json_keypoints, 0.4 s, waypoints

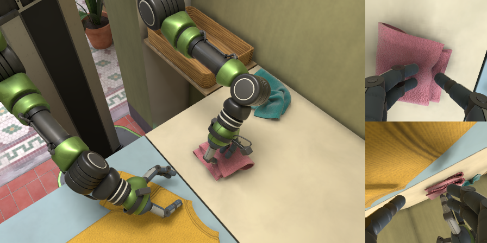R 478 -148 45, 41 74 -53, -73 61 29, 60, tips 0 -39 146, 12 38 147, -12 38 147. L 537 5 54, 1 2 -100, -32 -95 -2, 23, tips 0 21 146, 12 -19 146, -12 -19 147. Base. Camera 683 -412 776, -33 51 -79, 84 54 0
{"right": {"points": [429.3, -236.6, 109.0, 507.3, -172.1, 33.1, 448.6, -123.1, 56.6], "thumb": [0.0, -39.3, 145.7], "index": [11.5, 37.9, 146.7], "middle": [-11.5, 37.9, 146.5]}, "left": {"points": [535.8, 2.4, 173.6, 529.8, -16.0, 53.2, 543.6, 25.0, 54.1], "thumb": [0.0, 21.0, 145.6], "index": [11.5, -19.2, 146.4], "middle": [-11.5, -19.4, 146.7]}, "base": [0.0, 0.0, 0.000]}

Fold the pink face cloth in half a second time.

{"right": {"points": [429.4, -236.6, 109.0, 507.7, -172.4, 33.0, 448.5, -122.9, 56.6], "thumb": [0.0, -39.6, 145.7], "index": [11.5, 38.3, 146.8], "middle": [-11.5, 38.4, 146.6]}, "left": {"points": [549.2, 41.4, 186.0, 538.1, 7.4, 68.1, 555.3, 60.5, 64.4], "thumb": [0.0, 28.2, 145.6], "index": [11.5, -27.0, 146.4], "middle": [-11.5, -27.2, 146.7]}, "base": [0.0, -0.2, 0.000]}
